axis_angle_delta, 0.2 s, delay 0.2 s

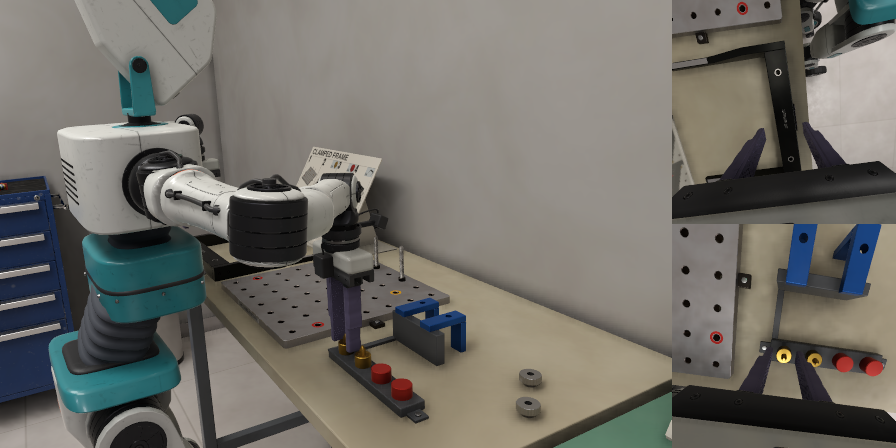R 289 -347 902, 0 0 -100, -6 -100 0, 42. L 280 373 980, 0 0 -100, -100 3 0, 69. Base. Camera -185 -1121 1337, 50 83 -24, 85 -53 -5

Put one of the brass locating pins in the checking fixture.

right position: 0.0 0.0 -1.1; rotation: 0.52 0.70 0.49 0.1; gripper: 0.2
left position: 0.0 0.0 0.0
base: 0.0 0.0 0.0
